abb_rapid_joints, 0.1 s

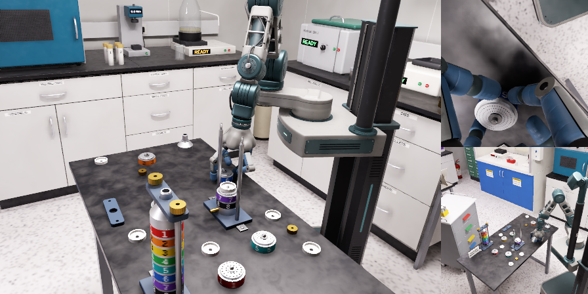R joints 24 -88 26 134 4 16 -51, 366 194 17, 10 4 -99, -40 92 0, 47, tips 0 -33 128, 1 0 151, 0 33 127, -71 0 158. Torso joints 580. Base. Camera 539 1201 573, -11 -90 -42, -99 11 4
MoveAbsJ [24.0,-88.0,25.8,133.7,4.3,15.7,-50.7], vmax, fine, tool0;
g_MoveTo 46.8;
Set_thumb [0.0,-33.1,128.4];
Set_index [1.2,0.0,150.8];
Set_middle [0.0,32.7,127.4];
Set_ring [-70.6,0.0,157.9];
Set_torso [579.9];
Set_base [0.0,0.0,0.0];

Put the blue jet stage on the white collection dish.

MoveAbsJ [23.4,-88.2,21.2,133.8,4.5,20.1,-50.4], vmax, fine, tool0;
Set_thumb [0.0,-33.1,128.3];
Set_index [-6.3,0.0,144.5];
Set_middle [0.0,32.8,127.3];
Set_ring [-58.7,0.0,157.9];
